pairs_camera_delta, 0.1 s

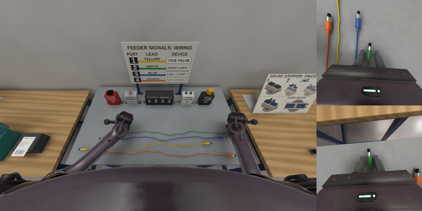R 500 178 737, 43 52 74, 0 82 -58, 30. L -259 177 738, -42 52 74, 0 -82 57, 30. Base. Head 0 55. Camera 724, 0 -57 -82

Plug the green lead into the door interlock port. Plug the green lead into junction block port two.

R: position x=+0 y=+0 z=+0 rotation rx=+0.1 ry=+0.0 rz=+0.0 grip=-27 | L: position x=+0 y=+0 z=+0 rotation rx=+0.1 ry=+0.0 rz=+0.0 grip=-30 | base forward=+0 left=+0 turn_left=+0.0 | head pan=-0.2 tilt=+0.0
